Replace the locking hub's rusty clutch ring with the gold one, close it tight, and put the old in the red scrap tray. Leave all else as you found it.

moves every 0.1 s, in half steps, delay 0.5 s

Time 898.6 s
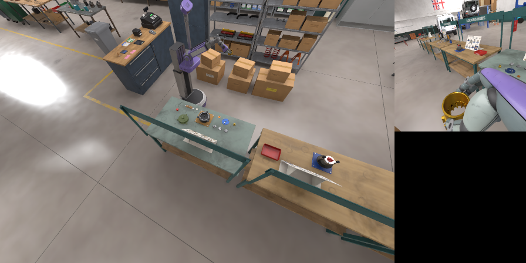C561 R583786720573567515520500402047t515515622i523576623m506577624r493529565l484531557e519768741

B528510475
B525508478
B521507482
B517506486
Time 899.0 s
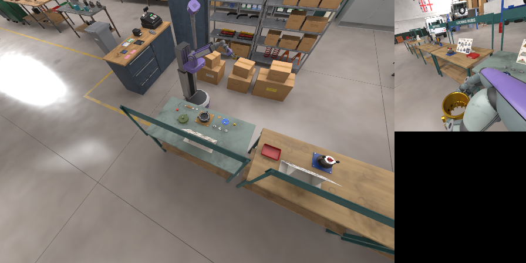C561 R596787692574567506508500400047t515515622i523576623m506577624r493529565l484531557e533768724

B513504489
B509503492
B505502496
hold
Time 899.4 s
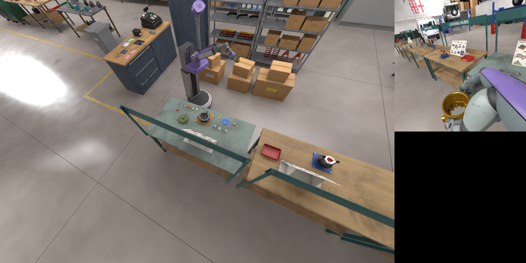C561 R602786675575567500500500400046t515515622i523576623m506577624r493529565l484531557e542768711

B504501500
B509503500
B514505500
B519507500
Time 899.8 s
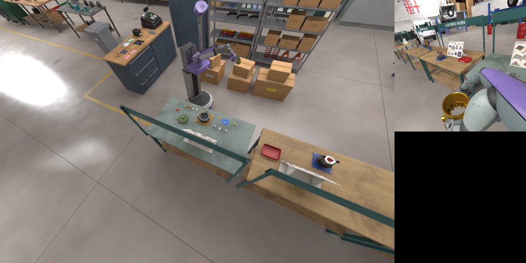C561 R605786666575567497497500400047t515515622i523576623m506577624r493529565l484531557e546768705

B524509500
B529510500
B533511500
B537513500
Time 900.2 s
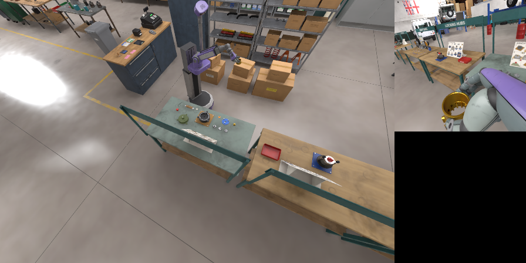C561 R606786665575566497496499400046t515515622i523576623m506577624r493529565l484531557e548768704

B541515500
B546517500
B550518500
B553518500
